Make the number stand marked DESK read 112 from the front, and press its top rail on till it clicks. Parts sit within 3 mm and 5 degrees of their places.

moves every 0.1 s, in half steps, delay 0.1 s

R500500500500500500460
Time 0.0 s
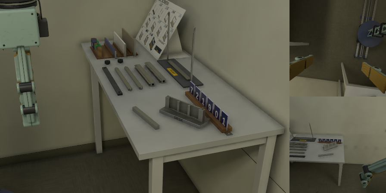C526 R435602440500600500469500595176e382424490

R510502510500498500460
R524508527500496500460
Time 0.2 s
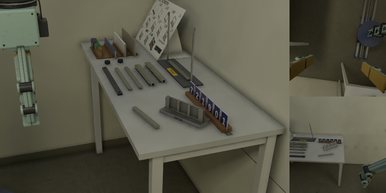C526 R435602440500600500469500595170e382424490

R545514549500494500460
R564518567500490500460
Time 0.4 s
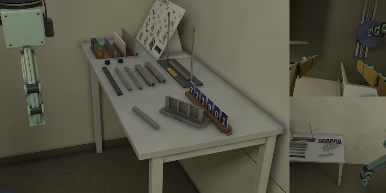C526 R438603444500600500467500594142e384424491

R574518577500484500460
R577518580500480500460
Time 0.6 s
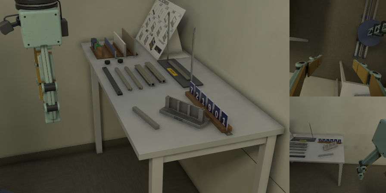C526 R445605451500600500463500593113e388425494

R575520579501478498460
R575522579503478497460
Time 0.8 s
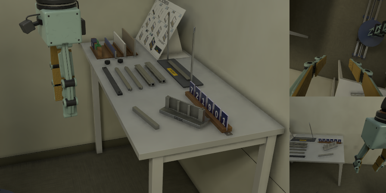C526 R453607460499600499456500590084e394427499

R577520580503476497460
R577520580503474497460
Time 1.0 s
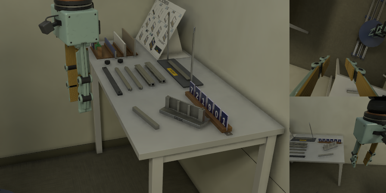C526 R461609468499600499449500586055e400429503

R575520579503472497472
R575520579503470497500
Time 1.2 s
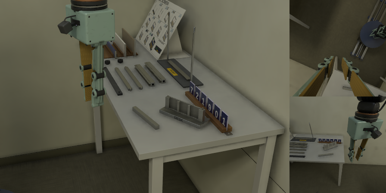C526 R469611477498600499441500581026e406431507

R575520579503468497500
R575522579503468497500
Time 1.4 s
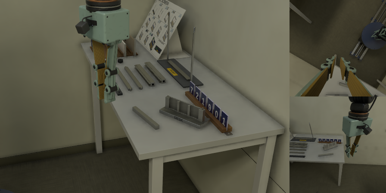C526 R477613485499600499432500573020e411433512

R575520579503468497500
R575520579503466497500
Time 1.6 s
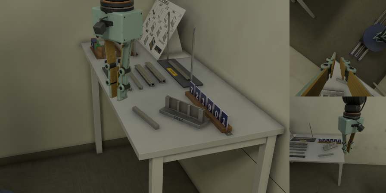C526 R485615493498600499424500565020e417436517

R575520579503466497500
R577520577503466497500
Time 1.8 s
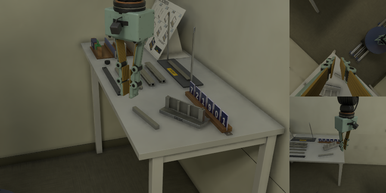C526 R493617501499600498417500555020e422439522

R577520580503466497500
R575520579503466497500
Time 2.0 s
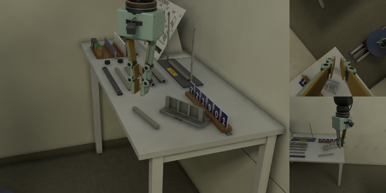C526 R501619510498600499410499544020e427443526

R575520579503466497500
R575520579504466498500
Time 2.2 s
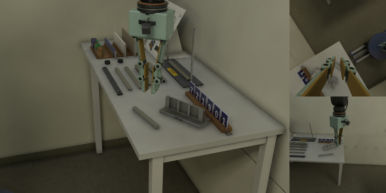C526 R509622518498600498406499533020e432447532

R578522578504468495500
R577522577504468495500
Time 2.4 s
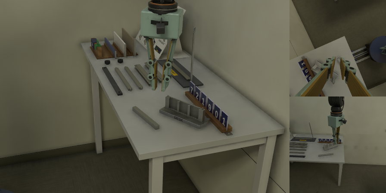C526 R517624527498600499402498521020e437451536

R575520579503468497500
R577520577503470497500
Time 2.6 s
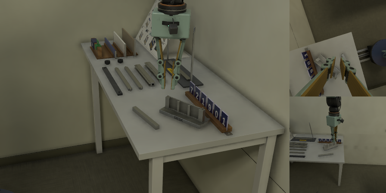C526 R524626535498600499400498510020e442456541

R577522577501472496500
R577520577501474496500
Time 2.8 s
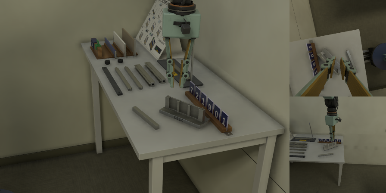C526 R533628543498600499400498499020e447462546

R577522580503474497500
R577522577503476497500
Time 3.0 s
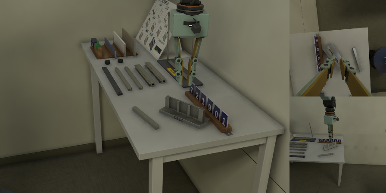C526 R540630552498600499401498489020e451467551

R577524577502480494500
R577526577502482494500
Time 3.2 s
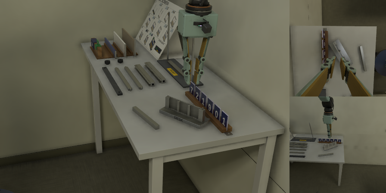C526 R548632560498600499402498481020e455474556

R565540565501484496500
R550558550503488497500
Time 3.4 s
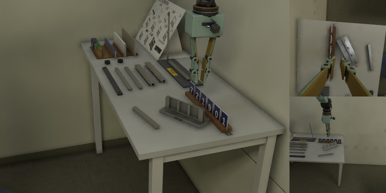C526 R556635568498600499403498475020e459481561

R530562529504492495500
R514550508502496494500
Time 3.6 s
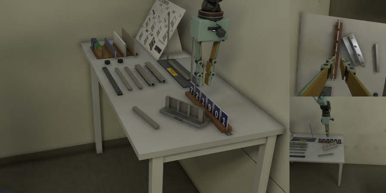C526 R560642573498600499404497471020e463490565

R503528500
hold
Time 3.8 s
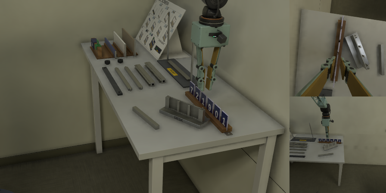C526 R561646574499600499405499470020e465494566

R500500497501500498500
R501498498
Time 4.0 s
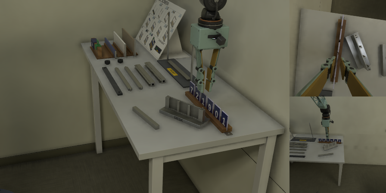C526 R561647573500600500405500470020e465495566

hold
hold
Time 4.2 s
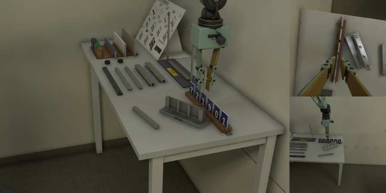C526 R561647573500600500405500469020e465494566

hold
R502516501
R502530504
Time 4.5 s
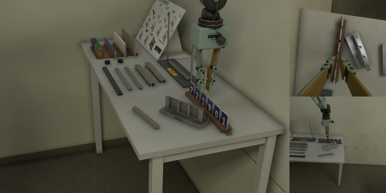C526 R561647573500600500405500470020e465494566

R502534504
R502524501
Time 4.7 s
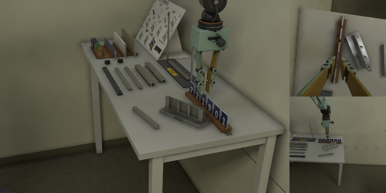C526 R562650574500600500405500470020e466497566

R500512500
R500506500
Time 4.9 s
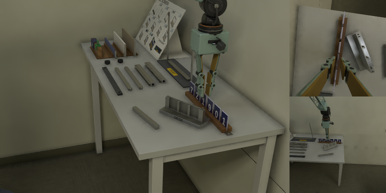C526 R562653574500600500405500470020e467499566

hold
R500500500500500500480
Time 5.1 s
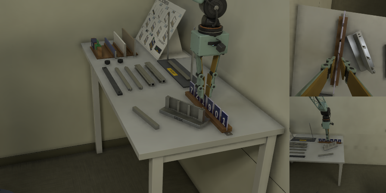C526 R562654574500600500405500470020e467499566

hold
hold
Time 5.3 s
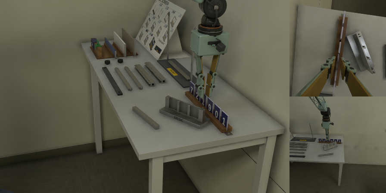C526 R562653574500600500405500470020e467499566

hold
hold
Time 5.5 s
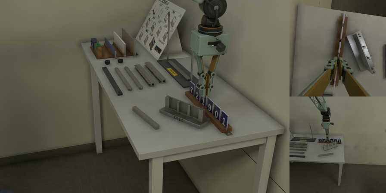C526 R562654574500600500405500470004e467499566

hold
hold
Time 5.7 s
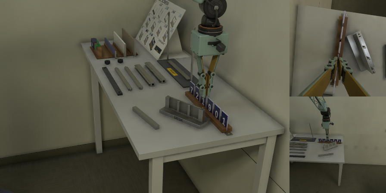C526 R562654574500600500405500470003e467499566

hold
R500476500
R500450500500498500500
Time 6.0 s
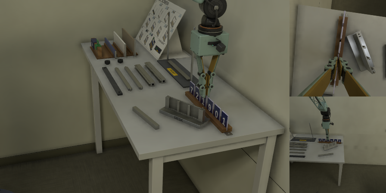C526 R562653574500600500405500470003e467499566

R497416500500490500500
R491404498500480500500
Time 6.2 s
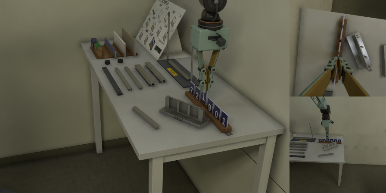C526 R562647574500600500405500468003e466495566

R463412486499468502500
R432438473500460503500
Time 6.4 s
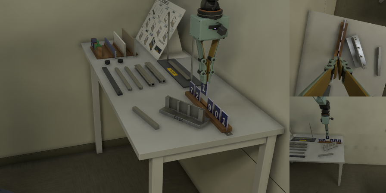C526 R560636574501600500408501460003e462488566

R408472467500454503500
R399490463500454503500
